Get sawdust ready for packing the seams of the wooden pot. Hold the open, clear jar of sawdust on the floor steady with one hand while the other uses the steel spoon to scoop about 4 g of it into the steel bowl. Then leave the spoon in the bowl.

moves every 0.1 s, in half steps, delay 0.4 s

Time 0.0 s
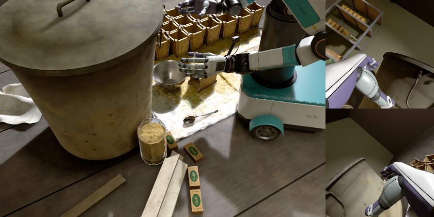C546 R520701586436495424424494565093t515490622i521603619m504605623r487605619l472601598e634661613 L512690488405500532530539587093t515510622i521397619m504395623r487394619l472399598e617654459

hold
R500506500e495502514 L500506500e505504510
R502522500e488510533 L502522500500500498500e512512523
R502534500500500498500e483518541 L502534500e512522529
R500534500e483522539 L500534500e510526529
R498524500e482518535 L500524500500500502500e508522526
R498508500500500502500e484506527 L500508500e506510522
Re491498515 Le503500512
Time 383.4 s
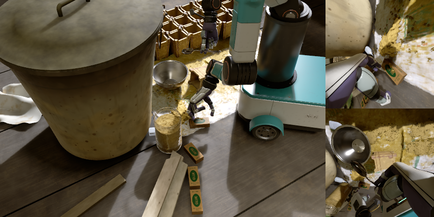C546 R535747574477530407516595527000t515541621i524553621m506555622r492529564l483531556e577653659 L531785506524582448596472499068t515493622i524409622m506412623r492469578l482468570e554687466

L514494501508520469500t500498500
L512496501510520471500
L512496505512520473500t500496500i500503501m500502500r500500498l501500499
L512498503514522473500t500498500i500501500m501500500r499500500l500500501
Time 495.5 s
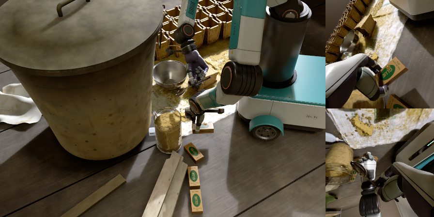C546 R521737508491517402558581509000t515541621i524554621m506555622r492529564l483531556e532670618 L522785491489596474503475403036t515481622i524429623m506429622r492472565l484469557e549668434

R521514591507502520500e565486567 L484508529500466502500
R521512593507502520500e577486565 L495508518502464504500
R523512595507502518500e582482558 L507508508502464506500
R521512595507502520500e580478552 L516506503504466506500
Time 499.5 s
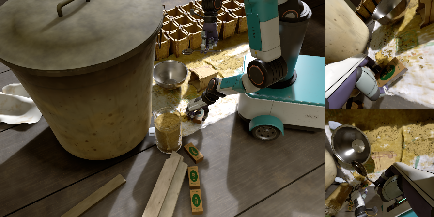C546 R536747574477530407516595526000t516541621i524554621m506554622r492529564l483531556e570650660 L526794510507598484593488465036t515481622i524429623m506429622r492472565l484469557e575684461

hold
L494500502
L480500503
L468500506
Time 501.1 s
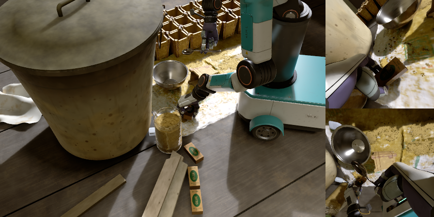C546 R536747574476530407516595526000t516541621i524554621m506554622r492529564l483531556e570650660 L515791515504599484592490463036t515481622i524429623m506429622r492472565l484469557e567685462

L432498553507518512500
L441506546505516510500
L460520531502512506500
L479526516502510504500e477506540
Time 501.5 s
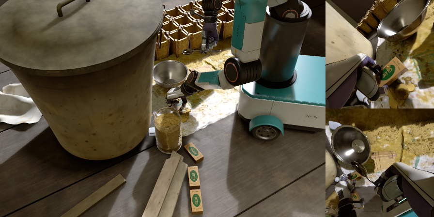C546 R536747574476530407516595526000t516541621i524554621m506554622r492529564l483531556e570650660 L501790526495599488587498451036t515481622i524429623m506429622r492472565l484469557e557687467

L492526507e484504529
L498520500500504500500e492502523
L502510500e497502512
L504502496e502500498
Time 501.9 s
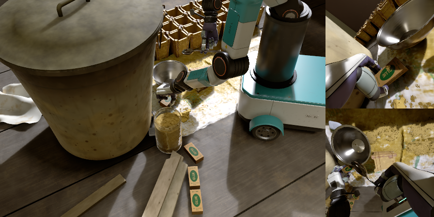C546 R536747574476530407516595526000t516541621i524554621m506554622r492529564l483531556e570650660 L488793536487599492580506440036t515481622i524429623m506429622r492472565l484469557e549689477

L511500485500500498500e507500483
L518498475498500498500e508498473
L520500472498500498500e510496471
L518500477498500496500e508498475
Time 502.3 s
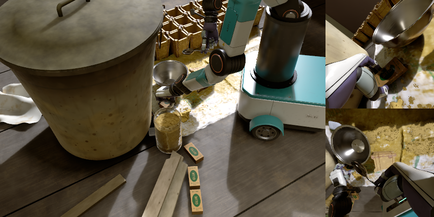C546 R536747574476530407516595526000t516541621i524554621m506554622r492529564l483531556e571650660 L488797536487599493578506438036t515481622i524429623m506429622r492472565l484469557e547690482

L517500481e509498479
L511494485500496500500e509498483
L502484494500492502500e511498487
L494480496502486504500e517500491
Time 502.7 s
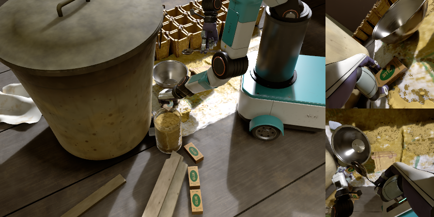C546 R535747574477530407516595526000t516541621i524554621m506554622r492529564l483531556e570650660 L491797531488599492578504438036t515481622i524429623m506429622r492472565l484469557e548689478

L491480493502478504500e524502496
L493484486502472504500e528502504
L493490484502470504500
L495498482500468504500
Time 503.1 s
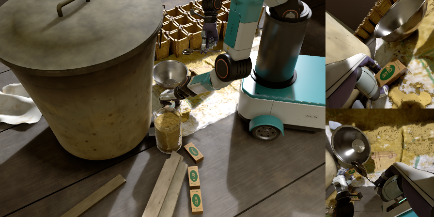C546 R536747574477530407516595526000t516541621i524554621m506554622r492529564l483531556e570650660 L493795529489599491581504442036t515481622i524429623m506429622r492472565l484469557e550689474

L495502480500468504500
L495504482500470504500
L495506484500474502500
L495510490500482502500
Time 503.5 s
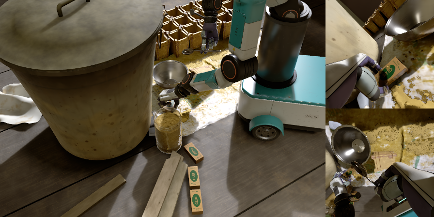C546 R536747574476530407516595526000t516541621i524554621m506554622r492529564l483531556e570650660 L491792526488599491591507460036t515481622i524429623m506429622r492472565l484469557e556689474

Rt501510496m499497498 L498518494
L500518498
L500508500500500500500
L504500500
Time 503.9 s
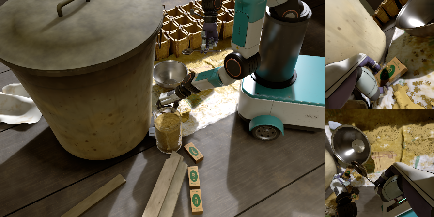C546 R536747574476530407516595526000t516541621i524554621m506554622r492529564l483531556e570650660 L490794522488599488598509480036t515481622i524429623m506429622r492472565l484469557e559690480

L518500497500500498500
L528500494500500496500
L530500494500500494500
L530500494
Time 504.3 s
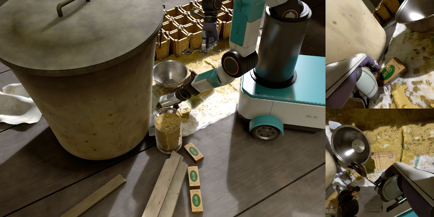C546 R535747574476530407516595526000t515541621i524554621m506555622r492529564l483531556e570650660 L490797521488599488598510482036t515481622i524429623m506429622r492472565l484469557e558691483

L530500494498500496500
L530500494498500494500
L526500494
L518494497500502496500
